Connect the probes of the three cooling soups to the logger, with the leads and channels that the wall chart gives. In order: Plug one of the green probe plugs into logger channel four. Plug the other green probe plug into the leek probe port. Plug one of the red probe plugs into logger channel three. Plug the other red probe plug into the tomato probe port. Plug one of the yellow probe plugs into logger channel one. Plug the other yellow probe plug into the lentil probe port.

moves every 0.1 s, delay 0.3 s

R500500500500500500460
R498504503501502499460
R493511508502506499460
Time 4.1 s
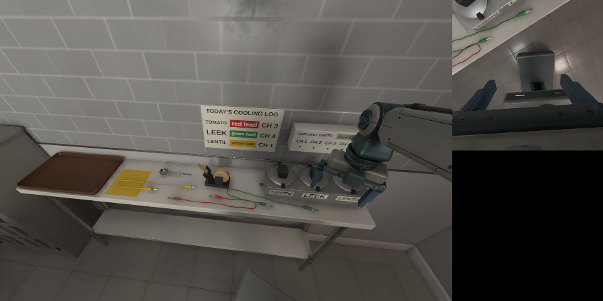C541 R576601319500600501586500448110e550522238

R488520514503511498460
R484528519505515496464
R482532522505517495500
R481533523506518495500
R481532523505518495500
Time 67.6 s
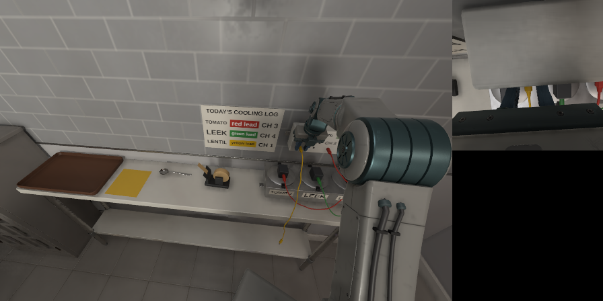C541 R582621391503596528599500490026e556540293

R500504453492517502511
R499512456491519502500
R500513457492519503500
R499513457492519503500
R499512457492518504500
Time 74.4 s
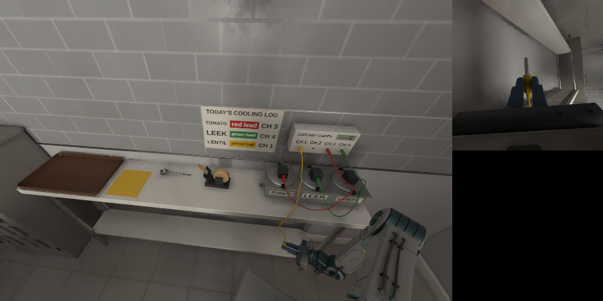C541 R574734333428545552442502418012e619622302

R515459479495483490500
R518461487496483490500
R519461493496483489500
R521462496497482489500
R521462497498482489500
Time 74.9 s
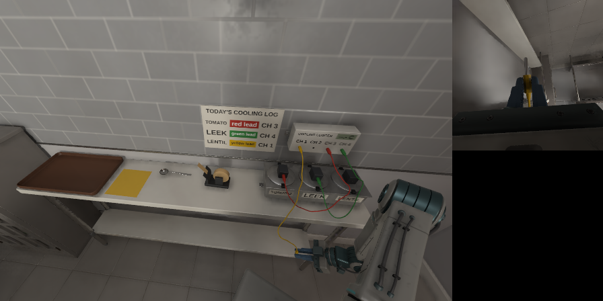C541 R580712318425560527467501406012e611594306

R522463497499483489500
R522463498499483489500
R522462498500483489500
R522462499501483489500
R522462499501483488500e471470490
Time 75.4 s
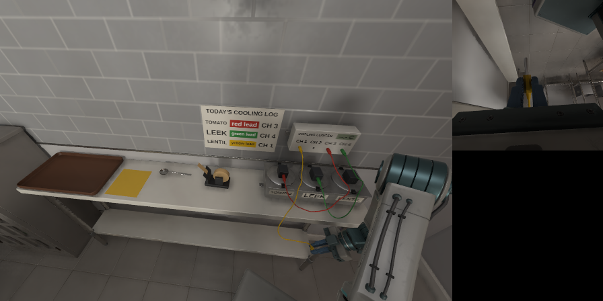C541 R590693316434575503496501400012e596571307

R522462499502483488500e472472488
R522462499502484489500e475473486
R522462499503484490500
R522462500504483490500
R522462501504483490500
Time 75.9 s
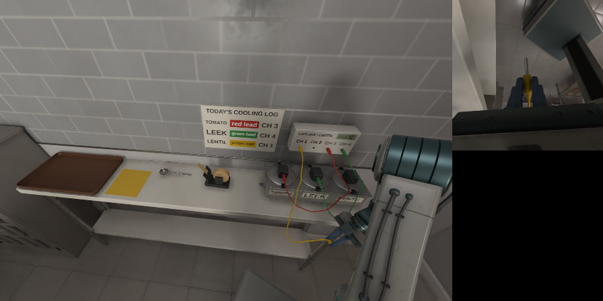C541 R601674315452587488525501403012e582555302

R523463501505484490500
R522465502506484490500
R521468504506483490500
R520472506507483490500
R520477509507484491500
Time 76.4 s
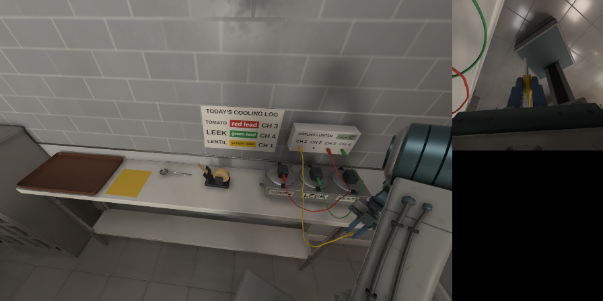C541 R612655315472595484551501414012e573543292

R520480511508484491500
R519484513509484492500
R517488515510484492500
R517493517510485493500
R516497520510485493500
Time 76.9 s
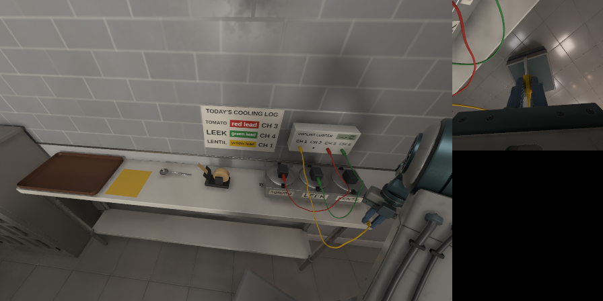C541 R622642319492599491574500432012e568535282

R516501522511485493500
R515504523512485494500
R514506523512485495500
R513507525513485495500
R512508527513485496500
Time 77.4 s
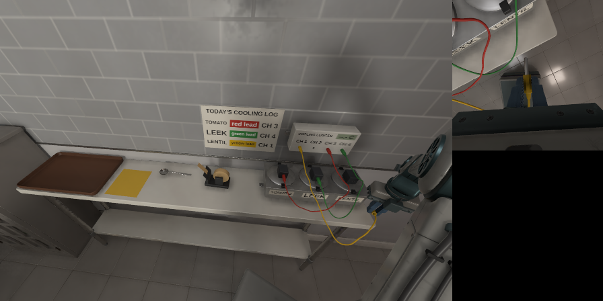C541 R631640328505599509589500454012e570534278

R510509529513486497500
R507511531512487497500e520510504
R504512531511490498500e518510505
R500511526509492499500e516510505
R500509519506495499500e513507503
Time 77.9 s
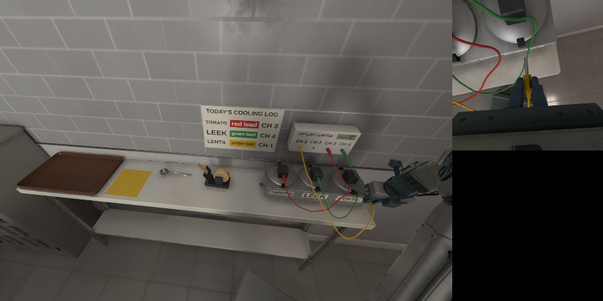C541 R637644342507595531598500479012e578536278

R500505510e508504501
R499502504502499500500e503501500
Re501500500
hold
hold
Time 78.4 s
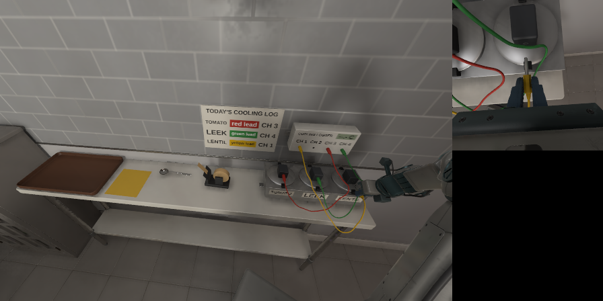C541 R637648352505591542599499489012e585540280

R501499504
R503498509
R503499511
R502500510
R501500509
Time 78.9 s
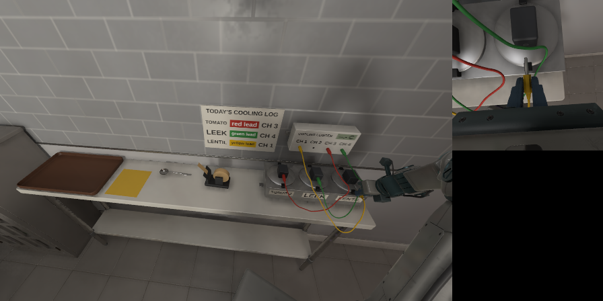C541 R637648353505590543599500489012e585540280

R501499509
R501500510
R501500510
R501500512
R501500512
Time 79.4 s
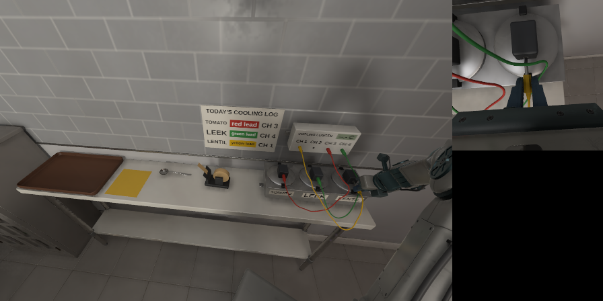C541 R638648357505590543599500489012e585542284

R501500513
R501500515
R501500514
R502500517
R502500518
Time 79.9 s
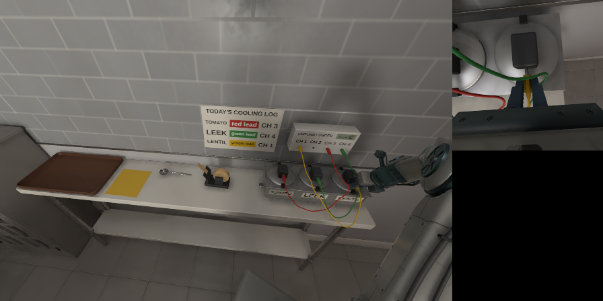C541 R639648362504590543599500489012e586544287

R501500517
hold
R500499508
R500499505
R499499502
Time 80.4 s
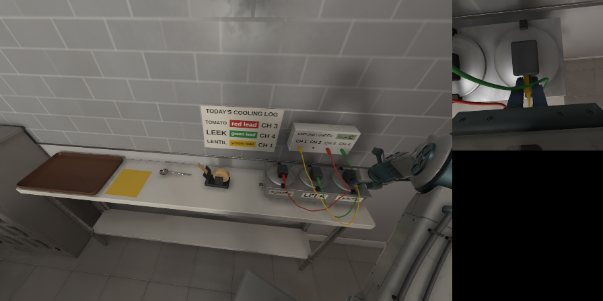C541 R639648365504591541599500489012e586546290

R500499500
R499499499
R499499499
hold
R499499499
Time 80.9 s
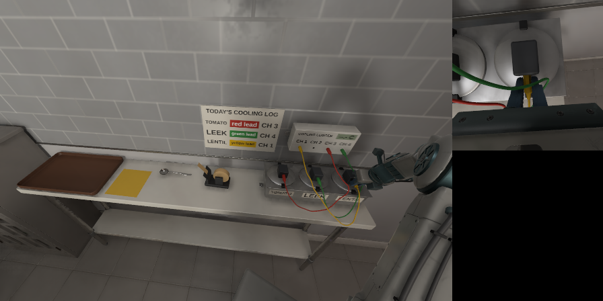C541 R639648364505591542599500489012e586546288

R499499499500500500500
hold
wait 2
R500499499500500500514
R499499499
hold
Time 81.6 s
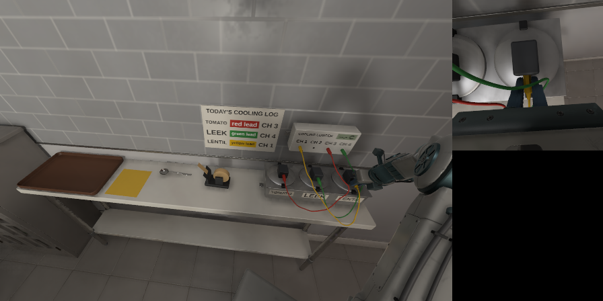C541 R639648364505590542599500488012e586545288

hold
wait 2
R500490495
R499479489
R499465483
R498458480
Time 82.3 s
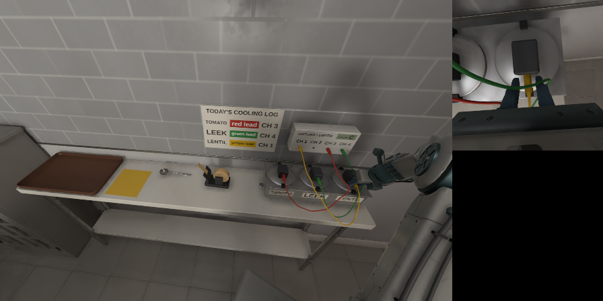C541 R639648364505590542599500488026e586545288

R498454479500499501500
R498454478
R499454479
R498454480
R498459482500500500500
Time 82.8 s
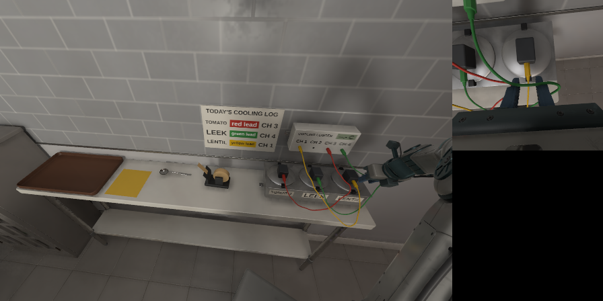C541 R638631356505590543599500489026e579537279

R499465484
R500475489
R499482493
R499491496
hold
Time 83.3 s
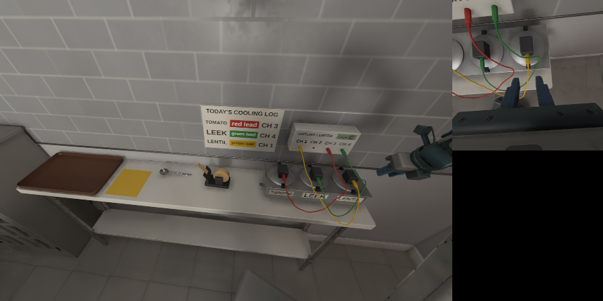C541 R637610347505590543599500489026e572530267

hold
hold
hold
hold
hold
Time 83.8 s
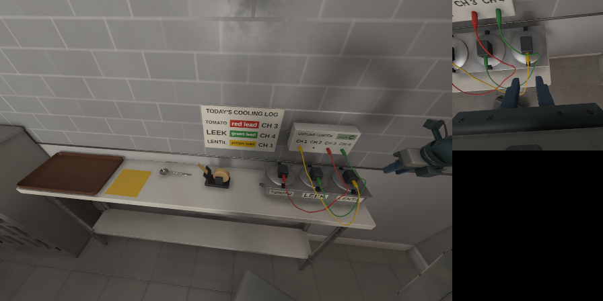C541 R637605344504590543599500489026e570529265

hold
hold
hold
hold
hold
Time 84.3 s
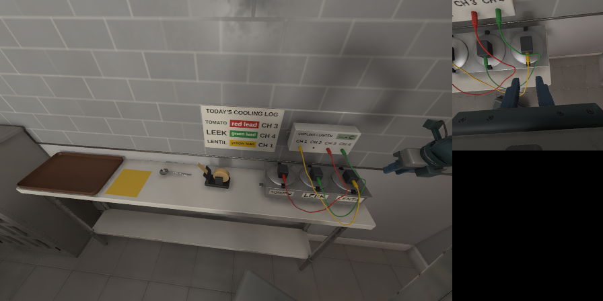C541 R637605344504590543599500489026e571529265

hold
hold
hold
hold
hold
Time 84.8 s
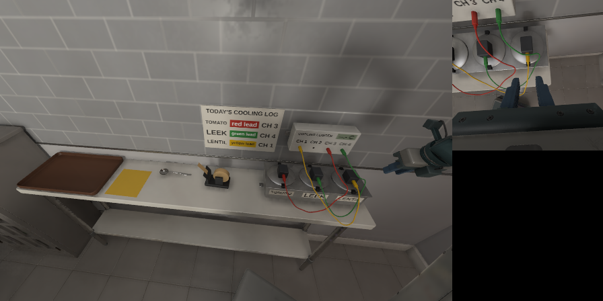C541 R637606344504590543599500489026e571529265

done
